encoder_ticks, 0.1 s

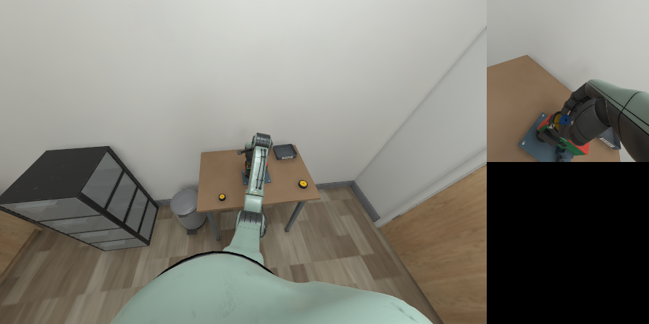R joints 36 34 84 12 -84 -18, 667 -349 171, -3 1 -100, 96 -26 -3, 19, tips 19 37 148, 31 75 150, 8 74 149, -14 52 67. Torso joints 634. Base. Head -26 48. Camera 102 -35 863, 61 -29 -74, -43 -90 0
2454,2432,3000,2180,1093,1841,19,19,37,148,31,75,150,8,74,149,-14,52,67,634,0,0,2048,1757,2590

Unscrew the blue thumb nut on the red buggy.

2486,2470,2929,2306,1060,1626,4,20,50,145,30,67,148,8,70,147,-14,51,68,634,0,0,2048,1757,2590
